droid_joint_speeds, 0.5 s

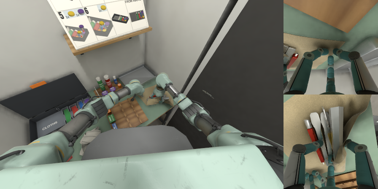R joints 37 15 -36 70 70 -116 -84, 536 -181 823, 0 0 -100, -86 50 0, 48, tips 0 -32 146, 28 16 146, -27 16 147. L joints 50 1 -72 54 49 -64 -23, 619 -41 819, 44 -18 -88, 16 98 -11, 14, tips 0 15 146, 12 -8 147, -13 -7 147. Torso joints 509. Base. Head -5 55. Camera 97 -8 1533, 57 -5 -82, -9 -100 0

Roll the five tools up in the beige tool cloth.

[0.05, -0.04, -0.01, -0.11, -0.03, 0.06, -0.05, 0.67, 0.000, 0.000, 0.000, 0.000, 0.000, 0.000, 0.000, 0.000, 0.000, 0.01, -0.01, 0.00, -0.06, -0.02, 0.06, -0.04, 0.88, 0.000, 0.000, 0.000, 0.000, 0.000, 0.000, 0.000, 0.000, 0.000, 0.000, 0.000, 0.000, 0.000, 0.00, 0.00]
